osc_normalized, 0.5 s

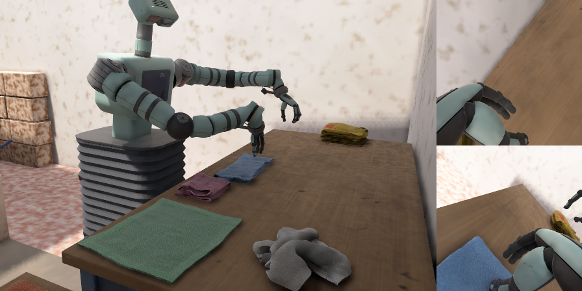R 490 146 837, 0 3 -100, 0 100 3, 35, tips 13 16 105, 18 63 105, 4 63 105. L 562 357 942, 0 0 -100, -98 18 0, 32, tips 12 -17 105, 18 -61 106, 4 -62 105. Base. Camera 935 -1162 1214, -41 88 -25, 90 43 1

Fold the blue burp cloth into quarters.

[0.013, 0.006, -0.038, 0.000, 0.000, 0.000, 0.13, 0.000, 0.000, 0.000, 0.000, 0.000, 0.000, 0.000, 0.000, 0.000, 0.003, -0.001, 0.000, 0.000, 0.000, 0.000, 0.21, 0.000, 0.000, 0.000, 0.000, 0.000, 0.000, 0.000, 0.000, 0.000, 0.000, 0.000, 0.000]
